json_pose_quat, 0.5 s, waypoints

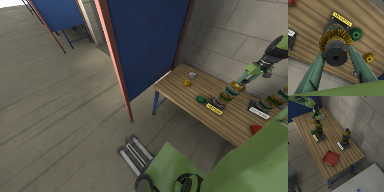R 813 48 319, 0 0 -100, -67 74 0, 55. Base. Camera -5 244 801, 44 40 -81, 67 -74 0
{"arm": {"position": [0.813, 0.048, 0.319], "rotation": [0.001, -0.357, 0.934, -0.001], "gripper": 0.055}, "base": [0.000, 0.000, 0.000]}

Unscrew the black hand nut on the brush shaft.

{"arm": {"rotation": [0.000, 0.049, 0.999, -0.001]}}
